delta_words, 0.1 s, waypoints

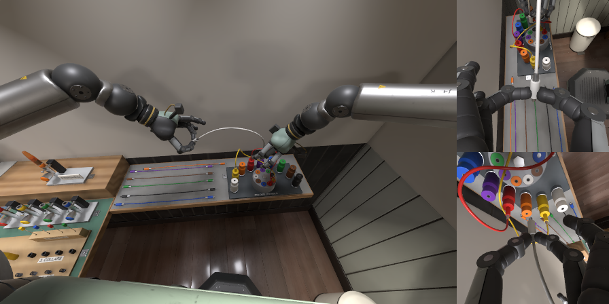R 135 449 421, -48 86 18, -43 -5 -90, 1, tips 0 -10 145, 23 49 146, 0 9 147, -23 41 147. L -114 361 393, 68 73 12, -3 20 -98, 4, tips 0 13 128, 23 -78 145, 0 -8 130, -23 -78 145. Base. Camera 1513, 0 72 69, 100 0 0

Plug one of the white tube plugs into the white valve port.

R down 26 cw 1 close 1t500511495i500500500m500484492r500500500 L right 4 down 26 near 1 tipnear 4 ccw 5 tipright 1 close 4t500485491i500500500m500526477r500500500 B500501500
